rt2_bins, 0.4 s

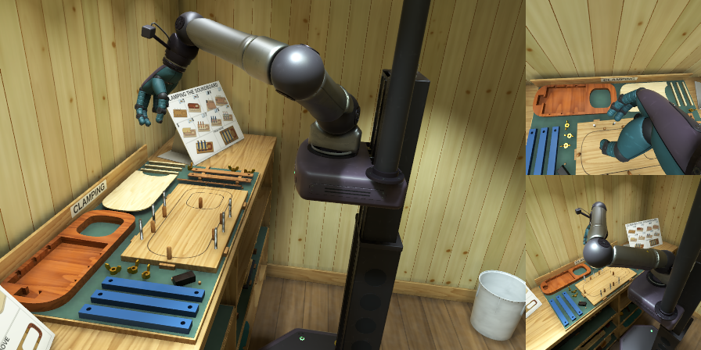R 516 148 357, -8 48 -87, 85 -43 -32, 39, tips 15 19 125, 24 74 126, 6 74 125, -10 40 66, -21 39 60. Base. Camera 125 1067 647, 11 -91 -41, -99 -14 5

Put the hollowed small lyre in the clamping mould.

0 155 143 79 104 112 217 150 128 128 128 128 128 128 128 128 128 128 128 128 128 128 128 128 128 128
